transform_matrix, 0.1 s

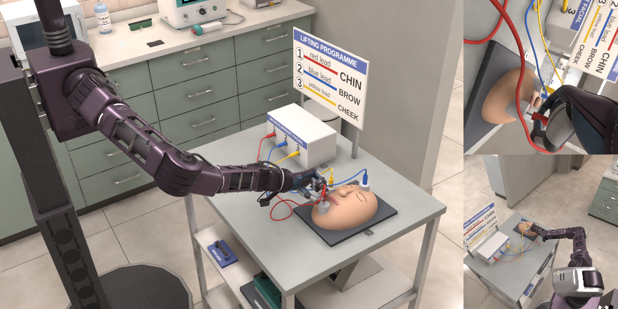R 549 -498 95, 45 -79 -41, 87 49 1, 3, tips 15 26 90, 15 46 93, 6 38 53, -8 36 47, -18 35 43. Base. Camera -94 -1254 938, 36 74 -57, 87 -48 -8
matrix: -0.196 0.871 0.450 0.549 0.359 0.491 -0.794 -0.498 -0.913 0.006 -0.409 0.095; gripper: 0.003; thumb: 0.015 0.026 0.090; index: 0.015 0.046 0.093; middle: 0.006 0.038 0.053; ring: -0.008 0.036 0.047; little: -0.018 0.035 0.043
base: 0.000 0.000 0.000

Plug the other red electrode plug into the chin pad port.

matrix: -0.183 0.871 0.456 0.549 0.366 0.491 -0.791 -0.498 -0.912 0.023 -0.409 0.092; gripper: 0.000; thumb: 0.016 0.036 0.087; index: 0.018 0.036 0.087
